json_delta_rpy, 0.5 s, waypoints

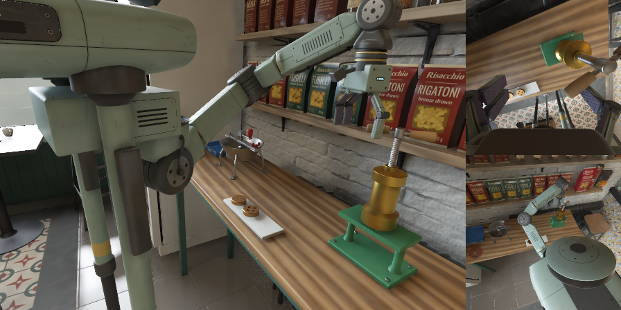R 596 -263 304, 0 0 -100, -54 -84 0, 120. Base. Camera -16 -515 451, 63 70 -34, 75 -66 2

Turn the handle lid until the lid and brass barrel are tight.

{"arm": {"position": {"x": 67.7, "y": -47.4, "z": -2.2}, "rotation": {"roll": 0.3, "pitch": 0.3, "yaw": -0.1}}, "base": {"forward": -0.1, "left": 0.0, "turn_left": 0.0}}
